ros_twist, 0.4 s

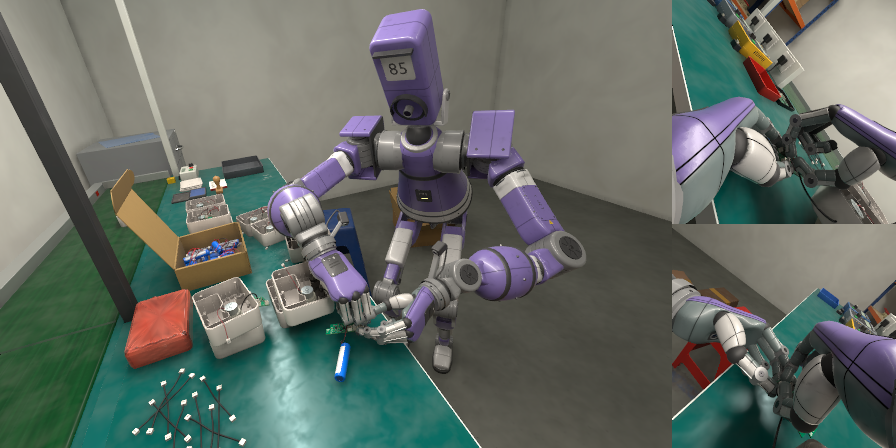R 682 12 52, 4 16 -99, 57 81 16, 0, tips 17 39 106, 19 54 109, 7 43 70, -10 41 62. L 671 18 52, 35 -93 -8, -93 -36 6, 8, tips 14 -42 123, 15 -76 126, 4 -54 123, -10 -40 66. Camera 1087 201 479, -79 -42 -45, -42 90 -9

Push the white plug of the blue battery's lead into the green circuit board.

right_twist: {linear: {x: 0.001, y: 0.002, z: 0.004}, angular: {x: -0.12, y: -0.09, z: 0.28}}
right_gripper: {position: 0.001}
right_thumb: {thumb_x: 0.000, thumb_y: 0.000, thumb_z: 0.000}
right_index: {index_x: 0.000, index_y: 0.000, index_z: 0.000}
right_middle: {middle_x: 0.000, middle_y: 0.000, middle_z: 0.000}
right_ring: {ring_x: 0.000, ring_y: 0.000, ring_z: 0.000}
left_twist: {linear: {x: 0.000, y: 0.001, z: 0.006}, angular: {x: 0.00, y: 0.00, z: -0.10}}
left_gripper: {position: 0.000}
left_thumb: {thumb_x: 0.000, thumb_y: 0.000, thumb_z: 0.000}
left_index: {index_x: 0.000, index_y: 0.000, index_z: 0.000}
left_middle: {middle_x: 0.000, middle_y: 0.000, middle_z: 0.000}
left_ring: {ring_x: 0.000, ring_y: 0.000, ring_z: 0.000}
